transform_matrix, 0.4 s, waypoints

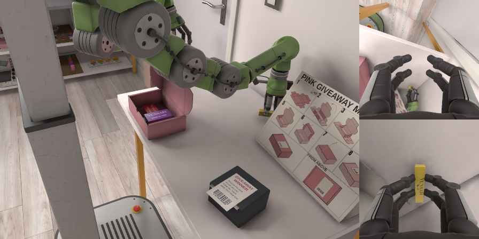R 646 -73 781, 0 0 -100, 62 79 0, 14, tips 19 -13 147, 18 17 146, -18 15 146, -18 -15 146. L 499 394 890, 24 -29 -93, 92 37 12, 31, tips 18 24 146, 18 -23 147, -18 -24 146, -18 24 146. Base. Camera -115 -794 1434, 37 73 -58, 90 -45 2
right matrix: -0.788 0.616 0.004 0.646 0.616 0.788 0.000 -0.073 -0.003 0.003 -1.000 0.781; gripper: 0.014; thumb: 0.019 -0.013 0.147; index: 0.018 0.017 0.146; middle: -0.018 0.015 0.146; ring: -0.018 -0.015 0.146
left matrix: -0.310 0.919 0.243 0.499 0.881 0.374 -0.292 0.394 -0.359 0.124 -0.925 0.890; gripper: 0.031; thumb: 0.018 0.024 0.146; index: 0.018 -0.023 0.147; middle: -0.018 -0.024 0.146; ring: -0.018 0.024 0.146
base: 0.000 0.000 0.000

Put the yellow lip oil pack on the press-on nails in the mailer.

right matrix: -0.905 0.425 0.001 0.585 0.425 0.905 0.000 -0.074 0.000 0.001 -1.000 0.830; gripper: 0.000; thumb: 0.019 0.007 0.137; index: 0.018 -0.012 0.132; middle: -0.018 -0.012 0.132; ring: -0.018 0.012 0.132
left matrix: -0.307 0.919 0.246 0.499 0.880 0.372 -0.294 0.394 -0.362 0.126 -0.923 0.890; thumb: 0.018 0.023 0.147; index: 0.018 -0.024 0.147; middle: -0.018 -0.025 0.146
